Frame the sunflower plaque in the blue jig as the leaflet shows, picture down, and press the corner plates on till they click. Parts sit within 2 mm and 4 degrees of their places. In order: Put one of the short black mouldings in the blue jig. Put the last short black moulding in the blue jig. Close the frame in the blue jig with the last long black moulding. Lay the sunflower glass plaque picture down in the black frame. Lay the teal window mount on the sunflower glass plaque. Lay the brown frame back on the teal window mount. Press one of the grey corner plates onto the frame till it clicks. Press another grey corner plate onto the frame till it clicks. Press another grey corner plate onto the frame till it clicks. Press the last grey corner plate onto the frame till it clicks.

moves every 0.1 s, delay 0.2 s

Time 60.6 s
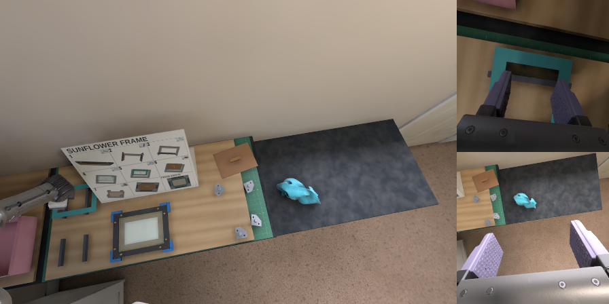C568 R604567248498585553598492518094e628540146 L327719281445583490482500598056e360611244 E510568

L500504500
hold
hold
L500500500
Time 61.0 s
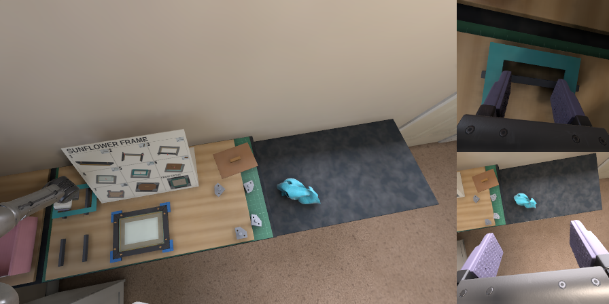C568 R604567248497585553598492518094e628540146 L327724281445583490482500598058e363616245 E510568

hold
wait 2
L500491500
L500482499
L499478494
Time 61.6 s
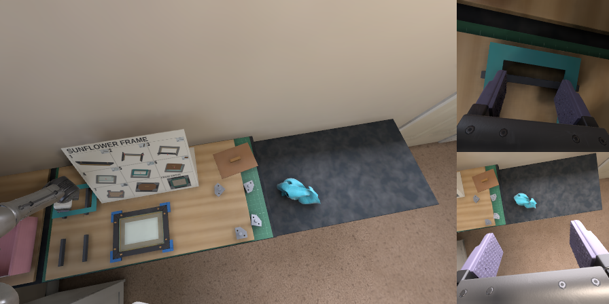C568 R604567248497585553598492518094e628540146 L327724281445583490482500598067e363616245 E510568

L501480485
L504484472
L507487460
L517492451
